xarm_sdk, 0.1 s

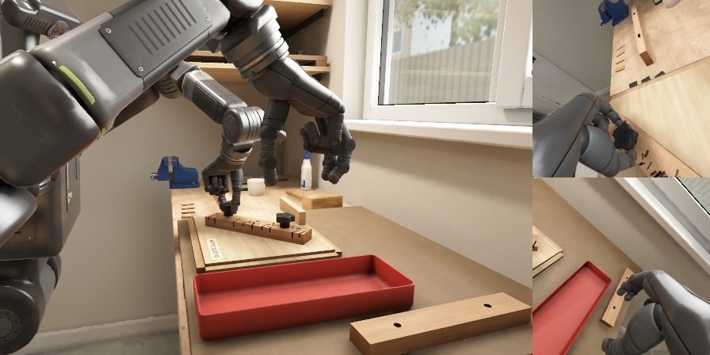R 401 -407 255, 0 0 -100, 100 0 0, 66, tips 15 6 124, 24 88 126, 6 87 125, -10 40 66, -21 39 60. L 408 -2 112, 0 1 -100, 24 -97 -1, 22, tips 16 -20 124, 16 -71 125, 7 -44 63, -10 -43 56, -22 -42 51. Base. Camera 203 -804 332, 35 92 -18, 94 -35 0
right.set_servo_cartesian([401.1, -406.9, 255.2, -179.9, 0.0, 90.0])
right.set_gripper_position(588)
right.move_thumb(15.1, 5.9, 124.4)
right.move_index(23.6, 87.6, 125.6)
right.move_middle(6.0, 87.1, 125.3)
right.move_ring(-9.7, 40.2, 66.1)
right.move_little(-21.4, 38.9, 59.7)
left.set_servo_cartesian([408.4, -1.9, 112.0, -179.2, -0.1, 14.1])
left.set_gripper_position(196)
left.move_thumb(16.4, -20.4, 124.1)
left.move_index(15.6, -70.6, 125.1)
left.move_middle(6.6, -44.5, 62.8)
left.move_ring(-9.9, -42.7, 55.7)
left.move_little(-21.7, -41.8, 50.8)
base.move(0.0, 0.0, 0.0)

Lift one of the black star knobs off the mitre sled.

right.set_servo_cartesian([400.5, -407.2, 255.0, -179.8, -0.1, 90.0])
right.set_gripper_position(592)
right.move_thumb(15.3, 5.7, 124.4)
right.move_index(23.7, 86.9, 125.6)
right.move_middle(6.0, 86.9, 125.3)
right.move_ring(-9.7, 40.2, 65.4)
right.move_little(-21.1, 38.9, 59.0)
left.set_servo_cartesian([408.3, -2.2, 116.4, -179.8, -0.1, 21.6])
left.set_gripper_position(61)
left.move_thumb(16.8, -35.2, 121.0)
left.move_index(16.9, -58.3, 122.5)
left.move_middle(6.6, -44.5, 62.7)
left.move_ring(-10.1, -43.1, 55.5)
left.move_little(-21.3, -41.8, 50.7)
base.move(0.0, 0.2, 0.0)
